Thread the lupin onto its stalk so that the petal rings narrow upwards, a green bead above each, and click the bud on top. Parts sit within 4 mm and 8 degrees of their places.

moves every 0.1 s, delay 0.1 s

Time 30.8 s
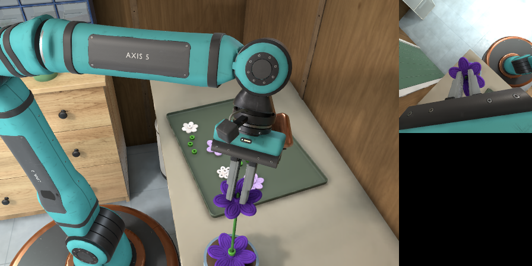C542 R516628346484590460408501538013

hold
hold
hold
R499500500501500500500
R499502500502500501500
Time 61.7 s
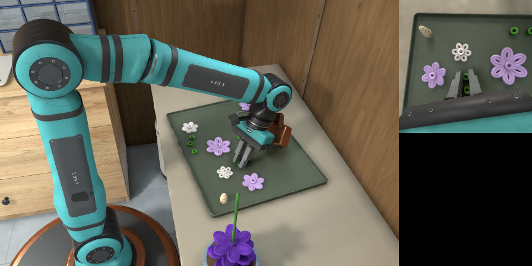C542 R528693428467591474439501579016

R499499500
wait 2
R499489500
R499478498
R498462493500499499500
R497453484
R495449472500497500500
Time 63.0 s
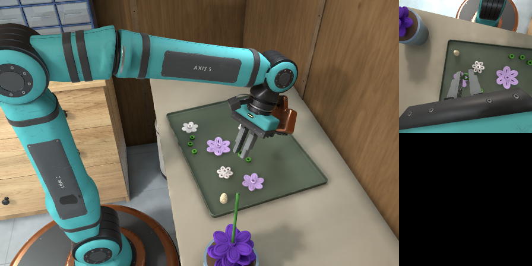C542 R525665410469591472435501576016

R492453451499495500500
R492453452499495500500
R492453451499495500500
R492453452499495501500
R492454451499495501500
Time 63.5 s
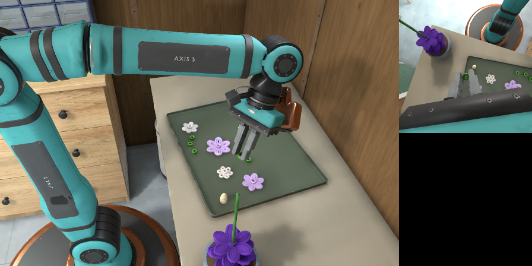C542 R522645390471591470430501571016

R492454452499495500500
R492455450499496500500
R492457449499496500500
R492462448499497500500
R492468450500497500500
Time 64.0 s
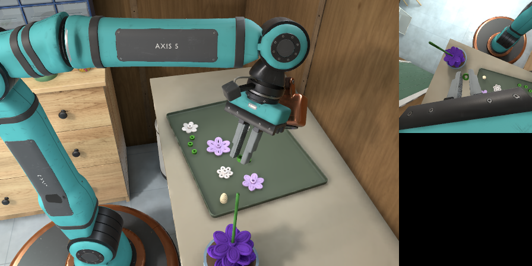C542 R519626369473591468425501566016

R493477458
R495485469
R497493483
hold
hold
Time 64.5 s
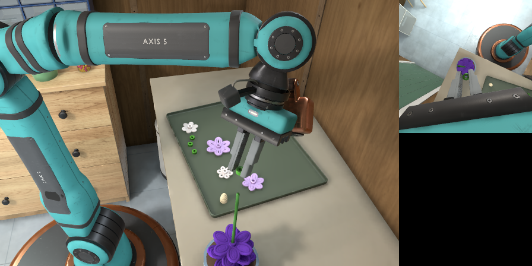C542 R517619354474591468424501565016

R499499500499500500500
hold
R499499498
R497500491
R496502483
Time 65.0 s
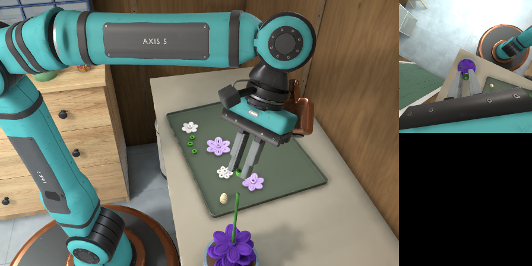C542 R517618354473591467424501565016

R495506480
R496509482
R497511489
R498512494
R498515499
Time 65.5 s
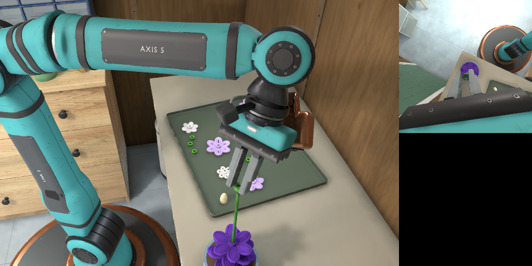C542 R516622347473591468424501565016

R499520500
R499531501
R499542500
R499549500
R499552500
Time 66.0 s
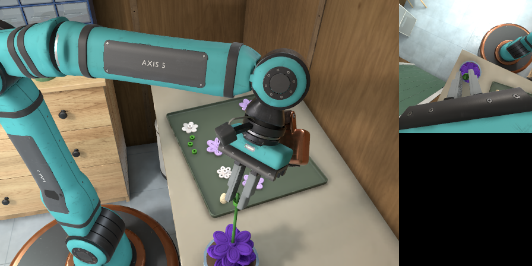C542 R516634347473591467424501565016

R499553501
R499553501
R499546501
R499538500
R499524500
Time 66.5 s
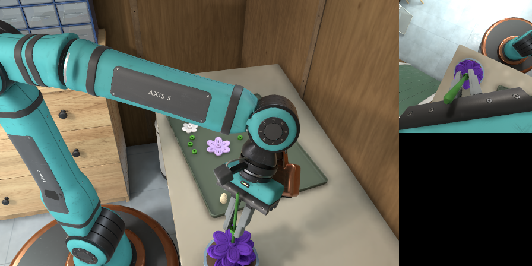C542 R516657347473591467424501565016

R499514500
R499506500
R499502500500500500509
hold
hold
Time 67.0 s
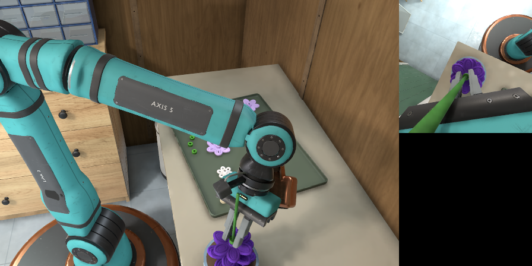C542 R516662347473591467424501565025

hold
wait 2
R499494506500500500507
R501489513
R507484526
R514484537
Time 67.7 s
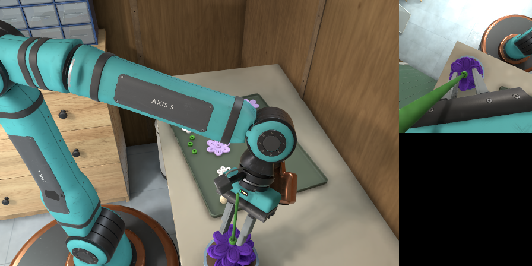C542 R516659351473591467424501565032

R518488549
R517493558
R510502563
R503509565
R497516564
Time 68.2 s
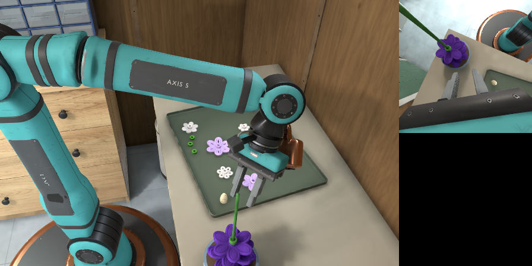C542 R523658374473590467424501565032

R493520563501500500497
R491523563501500500496
R489523562
R489523563501500499497
R490523562
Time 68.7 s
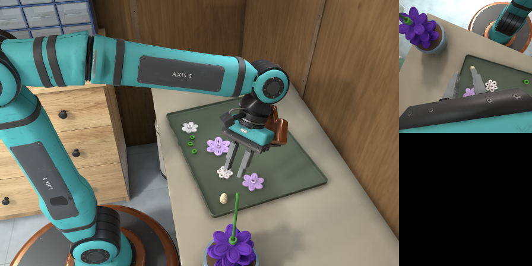C542 R520667401473590466424502564025

R490524563
R490524562501501500500
R490523563
R490523562
R490522560
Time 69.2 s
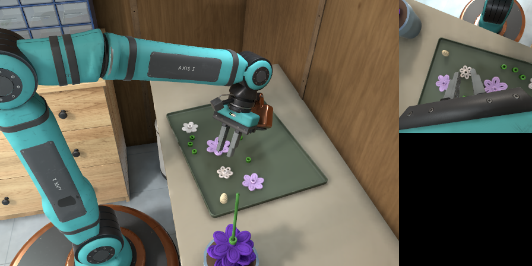C542 R516677427474590466424502565025

R491521555
R492516544
R494512532
R496506517
hold
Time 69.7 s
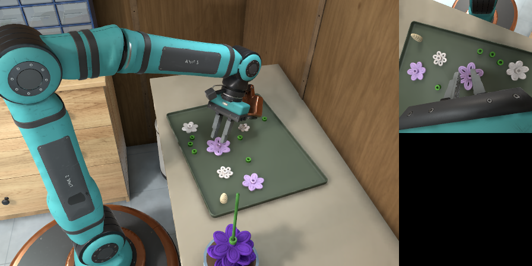C542 R513684445474590467424502565025

R499500501
hold
hold
R499505500500500500497
R499511499500500500496
R499516499
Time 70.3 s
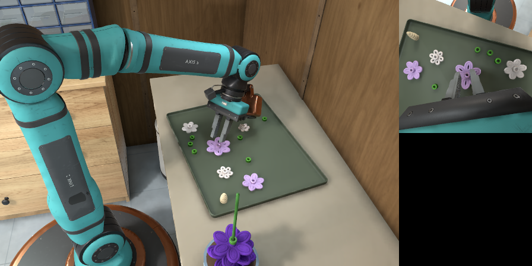C542 R513686446473591467424501565021

R499516499
R499513499
R499510500
R499506499
hold
